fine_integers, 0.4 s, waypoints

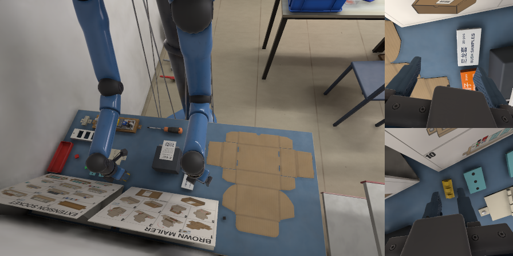R 545 31 45, 0 0 -100, 7 -100 0, 30. L 387 360 107, 0 0 -100, 0 -100 0, 94. Base. Camera 504 496 921, -34 -30 -89, -50 86 -10
54518,3082,4488,31379,1145,6,2993,38750,35977,10691,31415,1,4,9400,0,0,0

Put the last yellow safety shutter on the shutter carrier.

54633,3160,1910,31379,1294,27,2993,38764,35973,10689,31415,0,4,9400,5,0,-2
